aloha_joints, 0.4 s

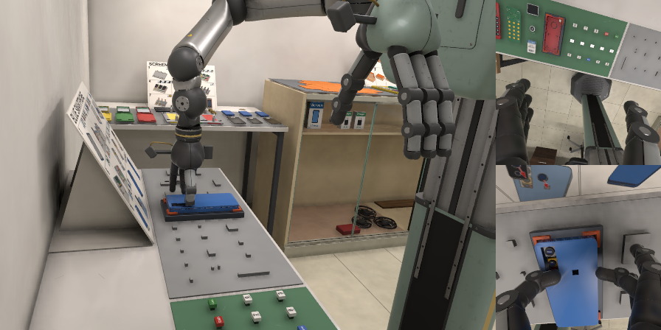R joints 81 53 -114 100 -61 -10 -125, 461 -318 893, -1 0 -100, -17 -99 0, 43, tips 0 -31 130, 23 78 145, 0 30 131, -23 77 145. L joints 138 40 -126 131 -65 25 -95, 408 197 1191, 0 0 -100, 0 -100 0, 126, tips 0 76 145, 23 -74 147, 0 -74 147, -23 -74 147. Torso joints 879. Base. Camera 769 556 1282, -45 -84 -30, -89 44 9
[2.403, 0.704, -2.202, 2.293, -1.140, 0.428, -1.658, 1.00, 0.000, 0.076, 0.145, 0.023, -0.074, 0.147, 0.000, -0.074, 0.147, -0.023, -0.074, 0.147, 1.419, 0.929, -1.987, 1.754, -1.064, -0.179, -2.175, 0.34, 0.000, -0.031, 0.130, 0.023, 0.078, 0.145, 0.000, 0.030, 0.131, -0.023, 0.077, 0.145, 0.879, 0.000, 0.000, 0.000]

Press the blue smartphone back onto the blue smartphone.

[2.401, 0.702, -2.203, 2.289, -1.140, 0.429, -1.660, 1.00, 0.000, 0.076, 0.145, 0.023, -0.074, 0.147, 0.000, -0.074, 0.147, -0.023, -0.074, 0.147, 1.404, 0.918, -1.989, 1.733, -1.050, -0.180, -2.183, 0.22, 0.000, -0.026, 0.128, 0.023, 0.078, 0.145, 0.000, 0.021, 0.128, -0.023, 0.077, 0.146, 0.879, 0.000, 0.000, 0.000]
